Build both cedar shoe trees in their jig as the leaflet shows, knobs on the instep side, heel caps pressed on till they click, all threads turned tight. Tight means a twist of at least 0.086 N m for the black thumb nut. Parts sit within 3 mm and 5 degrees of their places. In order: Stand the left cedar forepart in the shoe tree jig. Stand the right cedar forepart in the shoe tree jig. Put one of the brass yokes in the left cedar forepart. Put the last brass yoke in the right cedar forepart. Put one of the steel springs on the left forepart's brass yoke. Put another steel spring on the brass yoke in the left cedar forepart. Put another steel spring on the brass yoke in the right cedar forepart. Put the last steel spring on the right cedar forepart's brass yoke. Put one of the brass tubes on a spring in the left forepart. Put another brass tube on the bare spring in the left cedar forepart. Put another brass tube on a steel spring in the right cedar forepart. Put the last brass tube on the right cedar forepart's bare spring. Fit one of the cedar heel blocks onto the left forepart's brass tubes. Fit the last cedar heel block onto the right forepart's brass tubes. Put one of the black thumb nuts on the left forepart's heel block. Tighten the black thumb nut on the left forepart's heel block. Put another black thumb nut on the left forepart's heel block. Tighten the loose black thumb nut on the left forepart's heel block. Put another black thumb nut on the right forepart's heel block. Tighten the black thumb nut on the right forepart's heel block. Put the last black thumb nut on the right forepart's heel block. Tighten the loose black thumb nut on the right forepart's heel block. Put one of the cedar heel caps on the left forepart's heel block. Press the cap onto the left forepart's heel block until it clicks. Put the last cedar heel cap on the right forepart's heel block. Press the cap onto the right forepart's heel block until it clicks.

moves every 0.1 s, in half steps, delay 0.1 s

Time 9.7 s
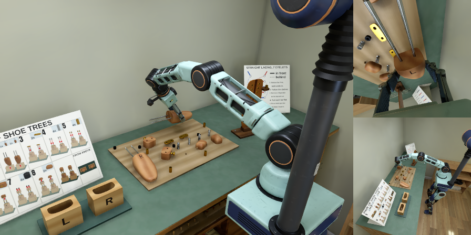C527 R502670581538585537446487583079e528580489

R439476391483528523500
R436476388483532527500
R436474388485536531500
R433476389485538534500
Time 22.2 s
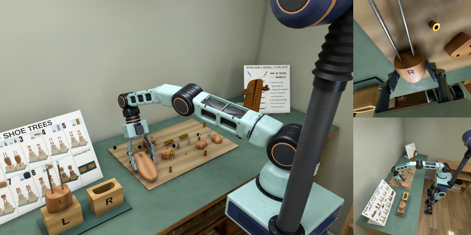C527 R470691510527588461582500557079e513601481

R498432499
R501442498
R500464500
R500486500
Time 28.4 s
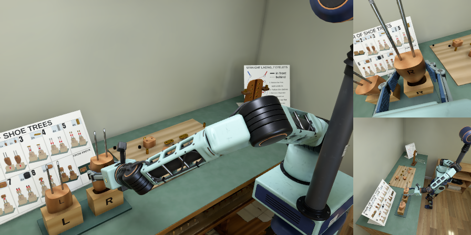C527 R441661452446546570579499561079e549577390

R498556503
R498542506
R498528506
R498512506
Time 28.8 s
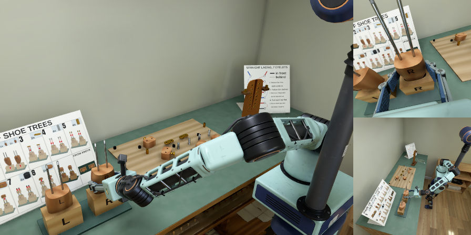C527 R441670452445546570578499562079e547584389

hold
hold
R498500506
R498504506
R498508506
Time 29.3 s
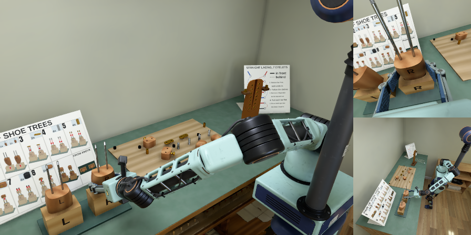C527 R441672452445547569578499562079e546585389

R498510506
R498510506
R498512506
R497512508
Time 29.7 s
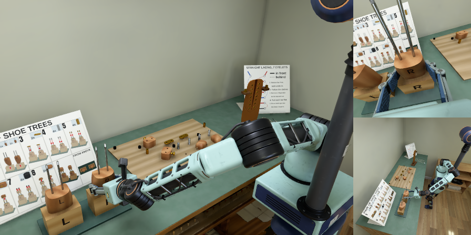C527 R441674452445546569578499562079e546587388

R497508508
R499500502500500500500
hold
hold
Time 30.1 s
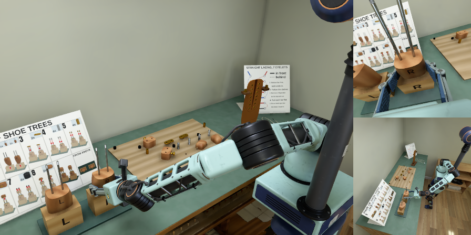C527 R441674452445546570578499562079e546587388

hold
hold
hold
R499502502500500500521
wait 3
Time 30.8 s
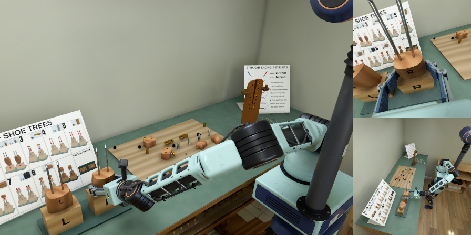C527 R440674452445546570578499562095e546588388

hold
hold
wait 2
R507494490
R515486479
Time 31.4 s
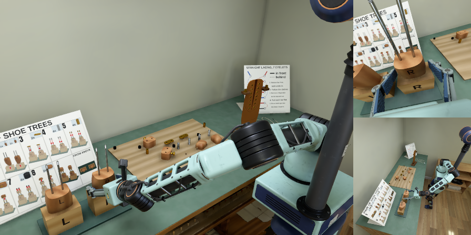C527 R441674452445546570578499562100e546588388

R531474461
R540468452
R528476466e521464498
Re497474518
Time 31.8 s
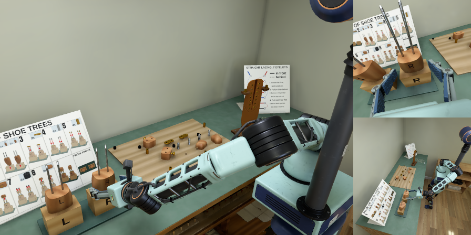C527 R447668443444546569578500563100e554580384

R501500498500502500468e489480522
R525482473
R550460445498500499500
R564458460498500496500e546436504
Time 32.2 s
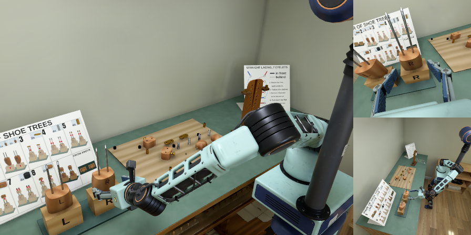C527 R451665439445546569578500562084e557573385

R564468497498500496500e536434519
R560484544494502495500
R558494577490502493500
R554502606487502488500
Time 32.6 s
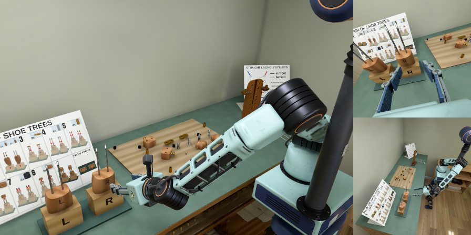C527 R465659442446550568578500563068e564560390

R547510619482504484500
R545514625476504482500
R544514619474504481500
R542514618474504481500
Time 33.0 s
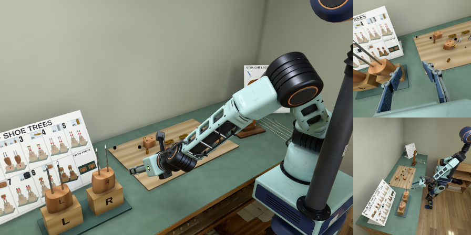C527 R475662468454566560579500561068e561549406

R541514620474504481500e479450641
R538514607476502482500e488460642
R533510591479502485500e499470633
R528508583482500487500e505478628
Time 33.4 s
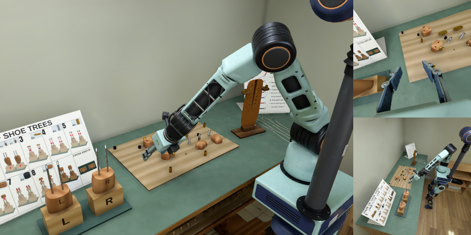C527 R484665492465581547580500559068e558540435

R529508583482500487500e511486624
R529510586481502486500e512496618
R532512588481502486500e515504615
R535512598479502485500e514514612
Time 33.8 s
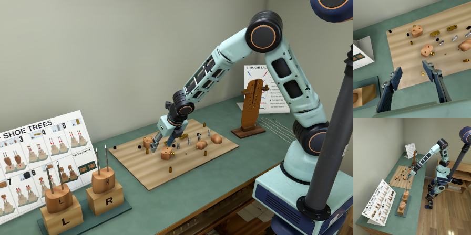C527 R490667510475590536581500558068e560539460

R540514614475502484500e514526619
R541518620473502483500
R543520624473502483500
R543520624475500484500
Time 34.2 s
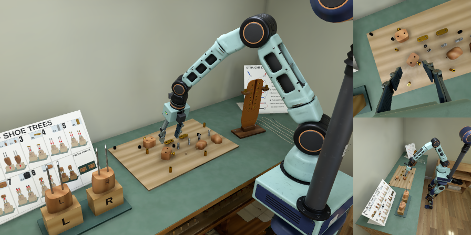C527 R498670531486597521582499557068e562544479

R543522624478500486500
R541524620483502490500
R539524616488502493500
R534524602494500495500
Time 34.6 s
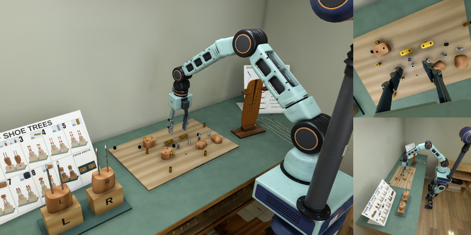C527 R508676561498600502583500556068e564565507

R528524583497500498500
R517522555
R509520532
R503510512
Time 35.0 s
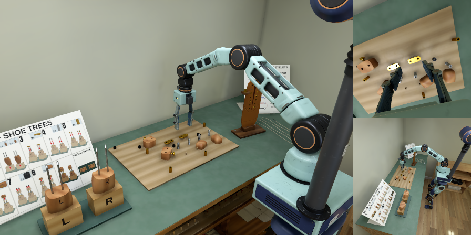C527 R514681577500600499583501556068e565576515

hold
hold
hold
hold
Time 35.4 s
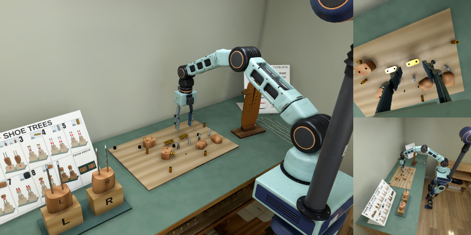C527 R514681578500600500583500556068e565576515

R501512498501498498500
R503526500501494498500
R504544498500488500500
R503554500500486500500
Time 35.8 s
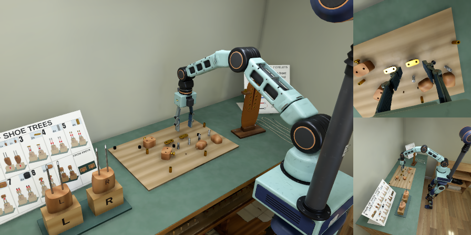C527 R514684577501600500582500558068e564577515

R501548498500490500500
R500534500
R500516500
R502506501
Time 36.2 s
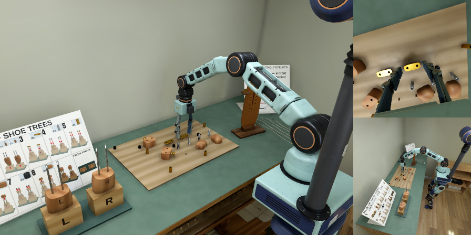C527 R515694577501600500577500563068e563583517

R500500500
hold
R500500500500500500460
R500500500500500500460
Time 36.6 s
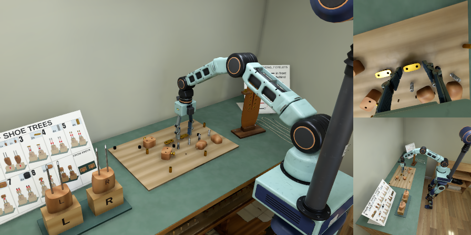C527 R515695577500600500577500563068e563583517

R500500500500500500460
R500498500500500500460
R500500500500500500490
R500500500500500500490
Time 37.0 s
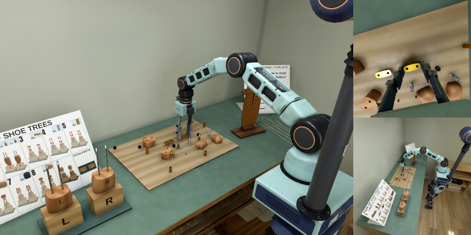C527 R515695577500600500577500563053e563582517

R500500500500500500490
hold
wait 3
R500486500
R500470500
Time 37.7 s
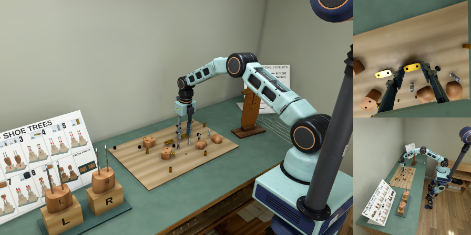C527 R515694577500600500577500563052e563582517

R500448500
R500434500
R500442500
R500460500
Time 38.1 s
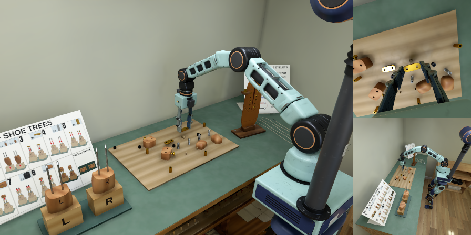C527 R515681577500600500578500563052e565575515

R500482500
hold
hold
hold
hold
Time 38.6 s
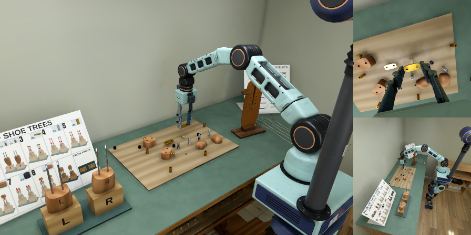C527 R515679577500600500578500563052e565574514

B500503500
B500507500
B500512500
B500517500
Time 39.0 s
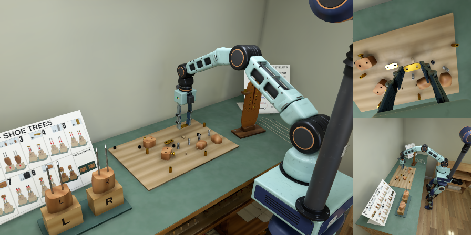C527 R513679576500600500578500563052e563574513

B500522500
B500526500
B500529500
B500532500
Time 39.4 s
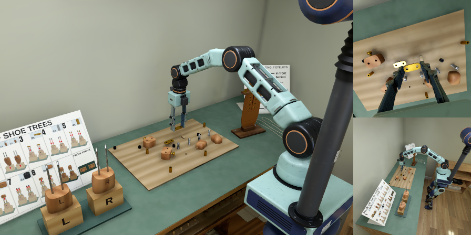C527 R504679569500600500578500563052e555574506

B500535499
B500535499
B500536500
B500536500
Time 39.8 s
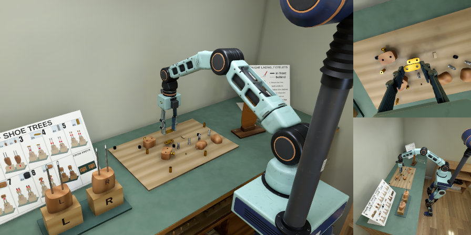C527 R492679559500600500578500563052e542574497

B500536500
B500534500
B500532500
B500528500
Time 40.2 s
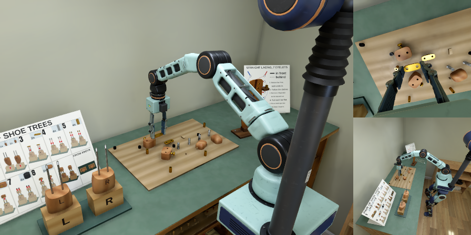C527 R481679551500600500578500563052e533574489

B500526500
B500522499
B500517499
B500512500
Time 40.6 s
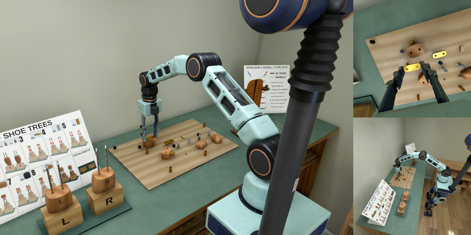C527 R472679544501600500578500563052e523574481

B500507500
hold
hold
R496492492
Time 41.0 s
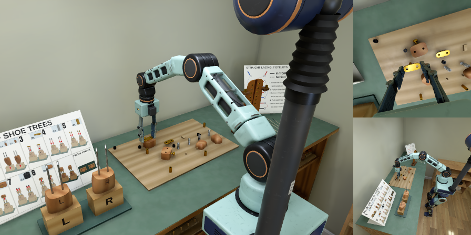C527 R471679543500600500578500563052e521574480

R488484476
R476470455
R468456439
R456442421
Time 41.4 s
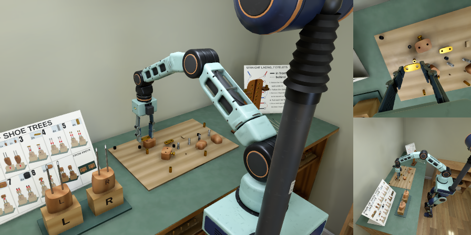C527 R466673535500600500578500563052e520567475

R449434406
R447432400
R445434398
R445436398
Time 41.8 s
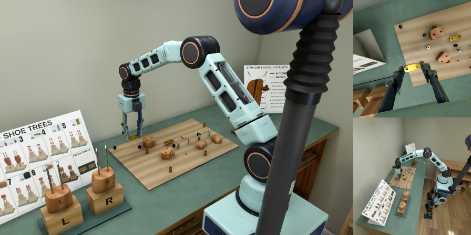C527 R455658513500600501578500563052e518555461

R445436398
R445438398
R442438396
R443440394498502499500
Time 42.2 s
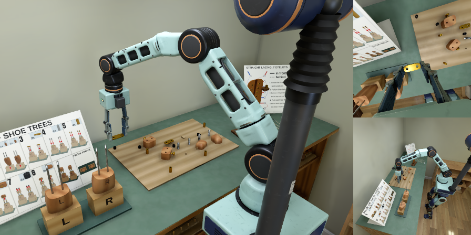C527 R442644491500600501578500563052e516548449

R443444394
R441444395
R443448394
R442454393
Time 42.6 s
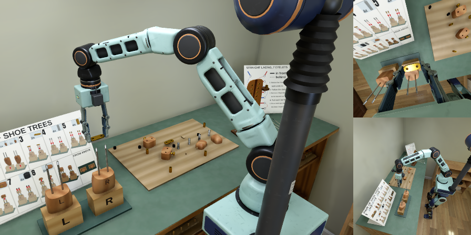C527 R430632467500600500579499562052e512546439

R440458392
R440462392
R441466390
R447478402
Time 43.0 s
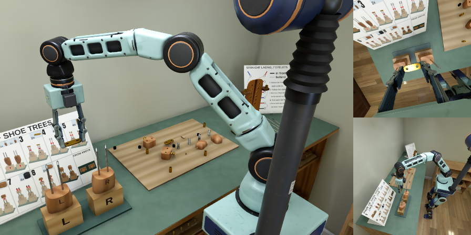C527 R417623443501600500579499562052e503551430

R456486418
R468494445
R482498470
R492500487
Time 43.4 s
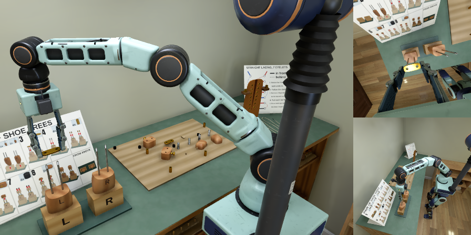C527 R410622431501600501579499562052e498555424

R496498495
hold
R500500500
hold
hold
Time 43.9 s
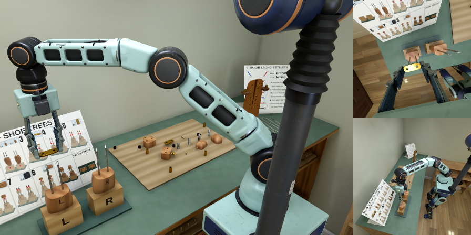C527 R409622430500600500579500562052e497556424

hold
R500502500
R503506500503500502500
R503510500505500504500
R504508498505500504500
R503510500505500504500
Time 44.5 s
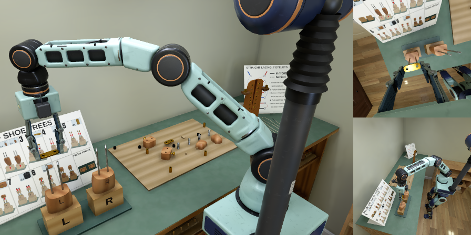C527 R410623429498600503579500562052e499554423

R503510500504500505500
R503510500504500505500
R503510500505500504500
R501508498503500502500
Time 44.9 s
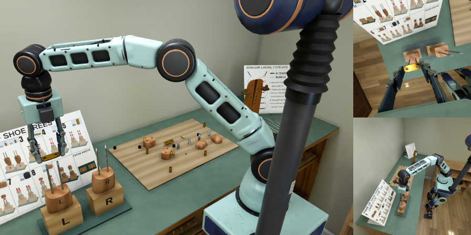C527 R410625429495600506578500562052e501551422

R502510497503500502500
R504510498505500504500
R501510498505502504500
R500508500
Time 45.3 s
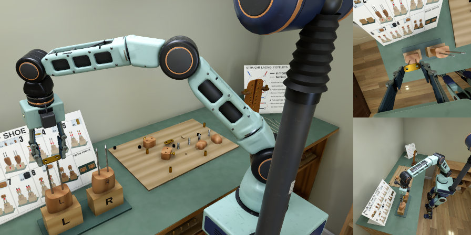C527 R411628429493599509579500562052e503549420

R502512501
R502512501
R500510500
R500510500
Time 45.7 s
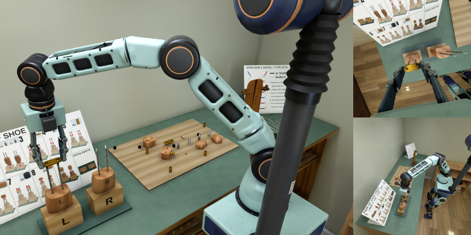C527 R411630429493599509579500561052e503549420

R501510498
R501510498
R501510498
R501512498
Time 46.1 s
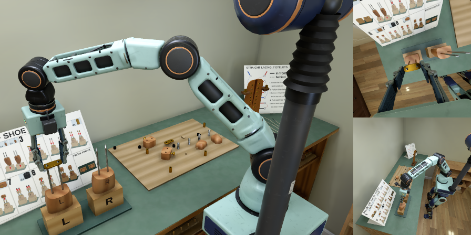C527 R411633429492599509579500561052e503549420

R501512498
R501508498
R501504498
hold
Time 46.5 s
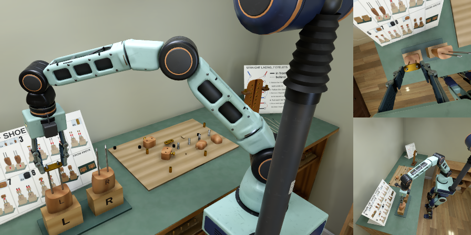C527 R411634429492599509579500561052e503549420

hold
R500508500489500492500
R498518503481500486500
R498538503484498488500
R499548502495500496500
